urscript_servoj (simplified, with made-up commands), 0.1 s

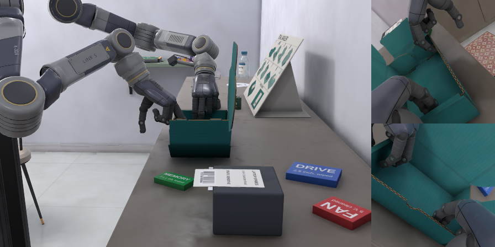R joints 52 49 -90 116 25 -88 55, 437 -132 58, -9 0 -100, 100 1 -9, 70, tips 15 4 124, 24 89 125, 6 89 125, -10 40 66, -22 39 60. L joints 27 69 -87 65 105 -61 -60, 529 30 42, -3 -5 -100, -3 100 -5, 19, tips 16 -27 124, 23 -59 125, 6 -63 124, -10 -42 59, -21 -40 54. Torso joints 623. Base. Camera 591 -1119 342, -8 96 -26, 100 8 -1
right: servoj([0.9025, 0.8488, -1.5793, 2.0223, 0.4291, -1.5371, 0.9538])
right: rq_move(69)
right: set_thumb([0.015, 0.004, 0.124])
right: set_index([0.024, 0.089, 0.125])
right: set_middle([0.006, 0.089, 0.125])
right: set_ring([-0.010, 0.040, 0.066])
right: set_little([-0.022, 0.039, 0.060])
left: servoj([0.4698, 1.2117, -1.5226, 1.1330, 1.8314, -1.0695, -1.0474])
left: rq_move(204)
left: set_thumb([0.016, -0.027, 0.124])
left: set_index([0.023, -0.059, 0.125])
left: set_middle([0.006, -0.063, 0.124])
left: set_ring([-0.010, -0.042, 0.059])
left: set_little([-0.021, -0.040, 0.054])
set_torso([0.623])
set_base([0.000, 0.000, 0.0000])

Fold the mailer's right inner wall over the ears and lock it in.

right: servoj([0.9027, 0.8486, -1.5795, 2.0219, 0.4289, -1.5363, 0.9536])
right: set_index([0.024, 0.089, 0.126])
right: set_little([-0.021, 0.039, 0.060])
left: servoj([0.4637, 1.2136, -1.5191, 1.1299, 1.8331, -1.0708, -1.0403])
left: rq_move(106)
left: set_thumb([0.015, -0.008, 0.125])
left: set_index([0.023, -0.082, 0.126])
left: set_middle([0.006, -0.084, 0.125])
left: set_ring([-0.010, -0.041, 0.064])
left: set_little([-0.021, -0.040, 0.056])
set_base([0.000, 0.000, 0.0002])
